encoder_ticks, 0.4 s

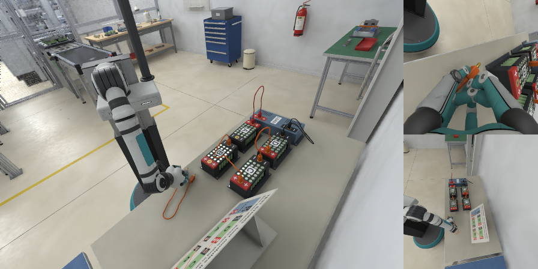R joints -7 70 84 39 68 -71, 480 194 46, -54 52 -66, 67 74 3, 13, tips 0 -13 151, -14 5 113, 5 15 149, -6 14 148, 21 7 89. Torso joints 885. Base. Camera 1119 141 805, -74 21 -64, 36 92 -12
1974,2840,3006,2487,2817,1240,13,0,-13,151,-14,5,113,5,15,149,-6,14,148,21,7,89,885,0,0,2048

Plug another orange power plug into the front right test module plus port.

1936,2660,3119,2481,2868,1155,0,0,20,129,-19,7,104,-6,-6,136,2,-6,137,20,7,94,886,0,0,2048
